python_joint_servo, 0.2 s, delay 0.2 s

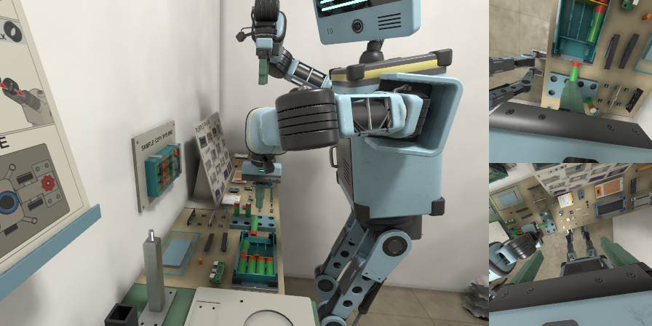R joints 122 5 -67 84 110 -115 88, 365 20 446, 0 0 -100, 0 -100 0, 110. L joints 105 49 -110 127 80 -79 -9, 344 216 100, 0 7 -100, 100 4 1, 0. Torso joints 503. Base. Camera 299 942 458, 12 -94 -31, -99 -14 3
right.servo_j([2.124, 0.080, -1.166, 1.463, 1.913, -2.015, 1.535])
right.gripper.move(0.110)
left.servo_j([1.829, 0.860, -1.912, 2.224, 1.402, -1.384, -0.149])
left.gripper.move(0.000)
torso.move(0.503)
base.move(0.000, 0.000, 0.000)

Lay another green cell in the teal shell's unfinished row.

right.servo_j([2.124, 0.080, -1.167, 1.462, 1.912, -2.015, 1.534])
left.servo_j([1.813, 0.826, -1.909, 2.192, 1.398, -1.378, -0.135])
left.gripper.move(0.027)
